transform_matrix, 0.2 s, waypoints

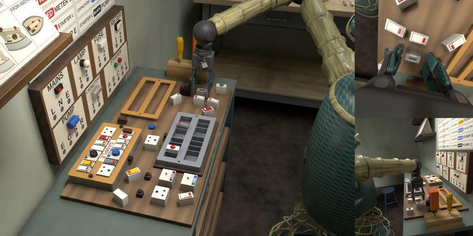R 624 -302 92, 1 1 -100, 100 1 1, 56. Camera 329 1011 965, 23 -75 -62, -96 -29 -1
matrix: -0.012 1.000 0.006 0.624 1.000 0.012 0.006 -0.302 0.006 0.006 -1.000 0.092; gripper: 0.056

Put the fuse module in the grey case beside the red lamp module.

matrix: -0.017 1.000 -0.001 0.625 1.000 0.017 0.007 -0.303 0.007 -0.001 -1.000 0.068
